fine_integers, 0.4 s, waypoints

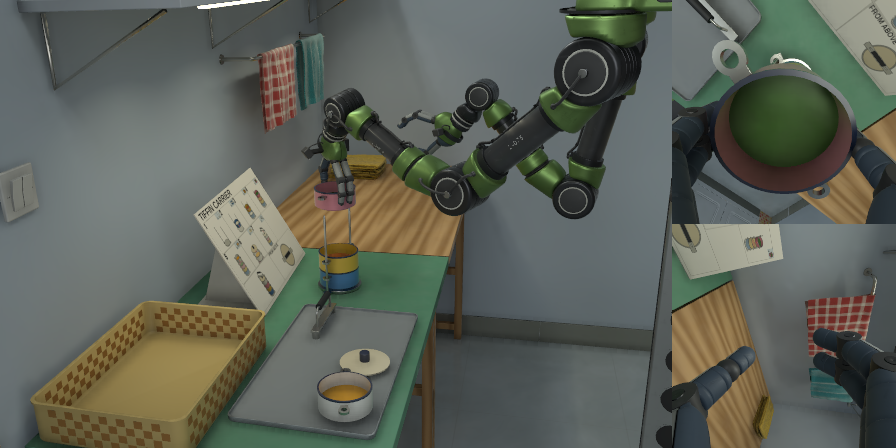R 598 -222 360, 97 0 -23, 23 0 97, 49, tips 0 -34 145, 12 33 146, -12 33 146. L 701 29 265, 0 1 -100, 78 -62 -1, 96, tips 0 57 146, 12 -56 147, -12 -56 147. Base. Camera -44 1571 787, 41 -85 -33, -91 -42 -4
59844,-22248,36028,13798,13727,10896,4946,0,-3383,14537,1151,3273,14648,-1151,3274,14648,70115,2892,26534,-28225,-13640,33,9583,0,5655,14576,1151,-5631,14733,-1152,-5646,14733,0,0,0

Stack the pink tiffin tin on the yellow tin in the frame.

59824,-22226,36046,13781,13728,10903,5005,0,-3379,14509,1151,3355,14652,-1151,3355,14652,70554,690,26584,-28380,-13459,-4,8137,0,3320,14579,1151,-3471,14751,-1152,-3574,14760,6,-12,0
